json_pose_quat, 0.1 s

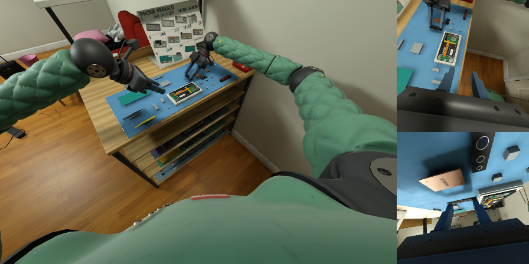R 836 -135 44, -31 70 -64, -91 -41 0, 45. L 580 29 174, 28 -61 -74, -91 -41 0, 38. Base. Camera 132 -17 506, 53 -13 -83, -24 -97 0
{"right": {"position": [0.836, -0.135, 0.044], "rotation": [0.231, -0.760, 0.492, 0.356], "gripper": 0.045}, "left": {"position": [0.580, 0.029, 0.174], "rotation": [0.195, 0.785, -0.505, 0.302], "gripper": 0.038}, "base": [0.000, 0.000, 0.000]}

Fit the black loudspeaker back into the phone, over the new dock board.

{"right": {"position": [0.822, -0.127, 0.059], "gripper": 0.043}, "left": {"position": [0.580, 0.029, 0.175]}}
